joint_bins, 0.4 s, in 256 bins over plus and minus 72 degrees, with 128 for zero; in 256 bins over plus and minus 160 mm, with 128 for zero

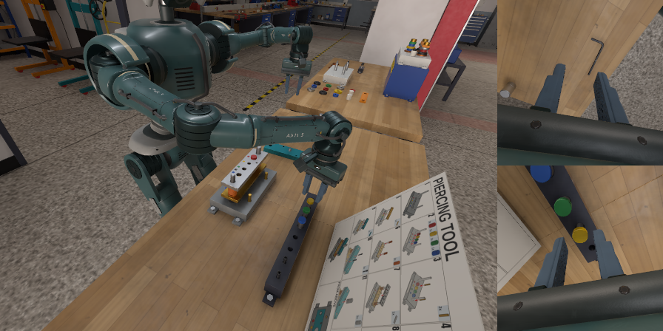R joints 85 15 -90 60 86 -87 -30, 578 -90 92, -1 0 -100, -97 25 1, 32. L joints 102 82 -89 125 -81 100 -32, 338 347 200, 0 0 -100, -96 -26 0, 35. Torso joints 428. Base. Camera 626 -613 549, -35 72 -61, 88 47 6

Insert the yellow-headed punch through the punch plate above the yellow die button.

125 129 127 130 125 132 129 74 128 128 128 128 128 128 128 82 128 128 128 128
